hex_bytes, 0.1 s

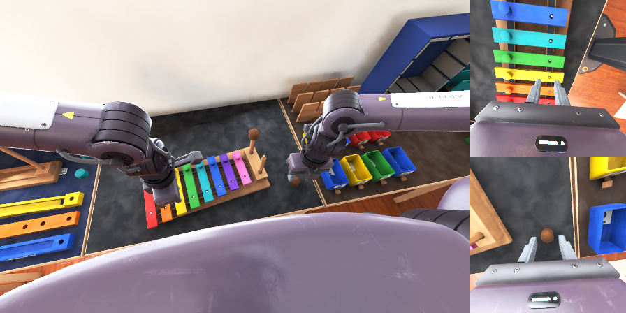R 210 560 243, 0 100 0, 100 0 9, 44. L -166 506 167, 0 100 0, 33 0 -95, 26. Base. Camera 1368, 0 87 49, 100 0 0

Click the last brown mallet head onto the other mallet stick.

7FC7FE875800800800988800800800800800800C48800800800
